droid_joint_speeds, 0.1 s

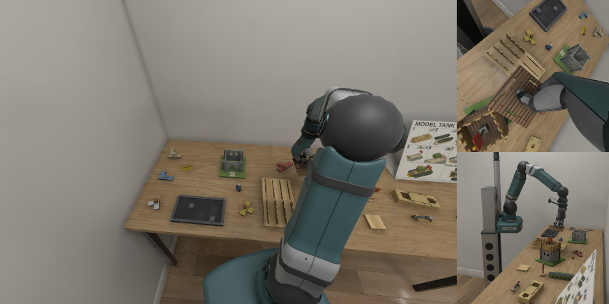R joints 34 18 105 56 -104, 419 -288 1000, -19 -58 -79, 29 74 -61, 0, tips 51 52 112, 20 43 117, 6 43 74. Torso joints 598. Base. Camera 19 154 1552, 68 -17 -71, -24 -97 0

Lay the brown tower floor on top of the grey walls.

[-0.46, 0.15, -0.09, -0.11, 0.49, 1.00, 0.000, 0.000, 0.000, 0.000, 0.000, 0.000, 0.000, 0.000, 0.000, 0.000, 0.000, 0.000, 0.00]
